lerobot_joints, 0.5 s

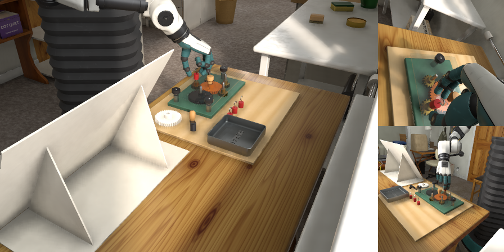R joints -20 47 105 50 -44 -10, 362 -405 76, 0 0 -100, 95 31 0, 28, tips 15 25 124, 23 68 125, 6 68 125, -10 40 66, -21 39 60. Torso joints 417. Base. Camera 305 -1421 550, 3 83 -56, 100 -3 1
{"j1.pos": -19.5, "j2.pos": 47.3, "j3.pos": 105.2, "j4.pos": 50.1, "j5.pos": -44.3, "j6.pos": -9.6, "grip.pos": 30, "thumb_x.pos": 15.2, "thumb_y.pos": 24.8, "thumb_z.pos": 124.0, "index_x.pos": 23.5, "index_y.pos": 68.2, "index_z.pos": 125.0, "middle_x.pos": 6.4, "middle_y.pos": 68.2, "middle_z.pos": 124.9, "ring_x.pos": -9.7, "ring_y.pos": 40.4, "ring_z.pos": 65.9, "little_x.pos": -21.0, "little_y.pos": 39.3, "little_z.pos": 59.6, "t1.pos": 417.4, "forward.pos": 0.0, "left.pos": 0.0, "turn_left.pos": 0.0}

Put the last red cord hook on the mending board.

{"j1.pos": -18.8, "j2.pos": 45.7, "j3.pos": 103.8, "j4.pos": 49.8, "j5.pos": -44.4, "j6.pos": -11.3, "grip.pos": 8, "thumb_x.pos": 15.2, "thumb_y.pos": 35.8, "thumb_z.pos": 124.0, "index_x.pos": 23.5, "index_y.pos": 57.1, "index_z.pos": 125.0, "middle_x.pos": 6.4, "middle_y.pos": 57.2, "middle_z.pos": 124.9, "ring_x.pos": -9.7, "ring_y.pos": 40.4, "ring_z.pos": 65.1, "little_x.pos": -20.8, "little_y.pos": 39.3, "little_z.pos": 59.7, "t1.pos": 417.5, "forward.pos": 0.1, "left.pos": 0.1, "turn_left.pos": 0.0}
